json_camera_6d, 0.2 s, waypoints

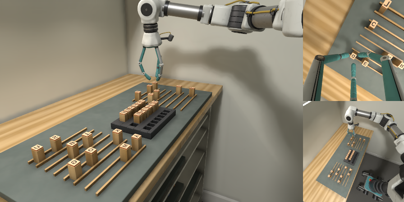R 14 -110 977, 8 87 48, -45 46 -76, 32, tips 0 -22 200, 19 11 200, -20 11 200. Base. Camera 339, -1 -93 -36
{"arm": {"position": [0.014, -0.110, 0.977], "rotation": [0.888, 0.157, -0.432, -0.453, 0.463, -0.762], "gripper": 0.032, "thumb": [0.000, -0.022, 0.200], "index": [0.019, 0.011, 0.200], "middle": [-0.020, 0.011, 0.200]}, "base": [0.000, 0.000, 0.000]}

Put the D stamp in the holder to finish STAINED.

{"arm": {"position": [0.015, -0.108, 0.981], "rotation": [0.882, 0.162, -0.442, -0.463, 0.466, -0.754], "gripper": 0.032, "thumb": [0.000, -0.022, 0.200], "index": [0.019, 0.011, 0.200], "middle": [-0.019, 0.011, 0.200]}, "base": [0.000, 0.000, 0.000]}
